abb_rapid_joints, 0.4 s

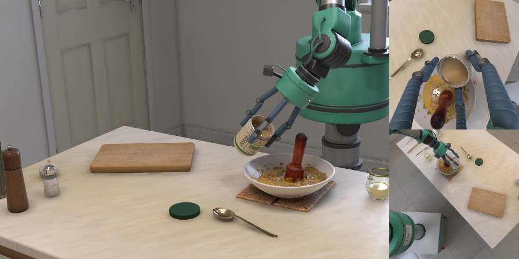R joints -67 26 37 82 -59 48 -100, 490 602 157, 62 -19 -76, 37 -79 50, 81. Torso joints 152. Camera 903 2176 726, -15 -94 -32, -98 17 -4
MoveAbsJ [-67.1,25.7,37.0,82.4,-59.3,48.4,-99.5], vmax, fine, tool0;
g_MoveTo 81.0;
Set_torso [152.2];

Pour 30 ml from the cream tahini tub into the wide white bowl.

MoveAbsJ [-67.2,25.7,37.0,82.4,-59.3,48.6,-99.6], vmax, fine, tool0;
g_MoveTo 71.7;
